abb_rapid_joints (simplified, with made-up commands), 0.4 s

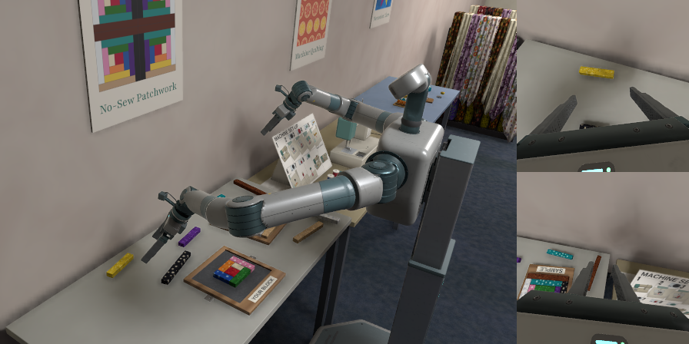R joints 77 43 -60 114 -123 97 60, 695 -237 313, 57 0 -82, -1 -100 0, 45. L joints 83 56 -104 88 -129 56 75, 753 492 91, 52 24 -82, 42 -91 0, 128. Torso joints 744. Base. Camera -167 1520 1106, 40 -79 -46, -87 -48 7
T_ROB_R: MoveAbsJ [76.8,43.4,-60.3,114.0,-123.1,96.8,59.8], v10, fine, tool0;
T_ROB_R: g_MoveTo 44.9;
T_ROB_L: MoveAbsJ [83.3,56.0,-103.8,88.5,-129.3,56.2,74.9], v10, fine, tool0;
T_ROB_L: g_MoveTo 128.0;
Set_torso [744.0];
Set_base [0.0,0.0,0.0];

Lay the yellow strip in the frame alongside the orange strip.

T_ROB_L: MoveAbsJ [81.1,51.3,-104.5,63.5,-107.5,33.7,34.6], v300, fine, tool0;
Set_base [0.1,0.0,0.0];
